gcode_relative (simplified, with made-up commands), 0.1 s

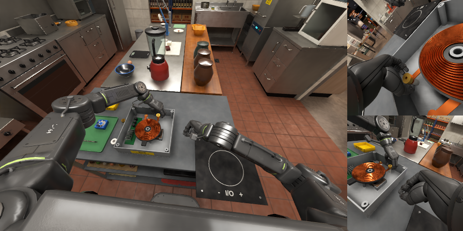R 399 -23 152, -6 43 -90, 99 16 1, 0, tips 13 36 102, 20 42 105, 4 41 105, -8 35 51, -18 34 46. L 567 147 58, 0 0 -100, 13 99 0, 36, tips 13 -15 104, 20 -64 105, 5 -63 106, -8 -34 56, -18 -32 50. Base. Head 6 52. Camera 129 8 624, 62 6 -78, 10 -99 0

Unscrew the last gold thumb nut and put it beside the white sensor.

T2 G91 G1 X0.0 Y0.0 Z0.0 A0.0 B0.0 C0.0 S18.1
T2 M100 (thumb) 0.0 -6.0 0.0
T2 M100 (index) 0.0 5.0 0.0
T2 M100 (middle) 0.0 4.3 -0.1
